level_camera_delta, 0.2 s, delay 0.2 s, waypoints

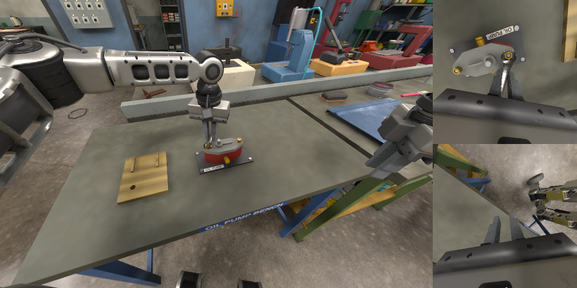R 343 248 190, 0 100 0, -38 0 -92, 20. L -19 310 369, 0 100 0, -97 0 24, 13. Base. Head 7 43. Camera 392, 0 69 73, 100 0 0

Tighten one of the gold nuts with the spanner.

R500501501500500500500 L496498506500493500487 B499500500 E496499
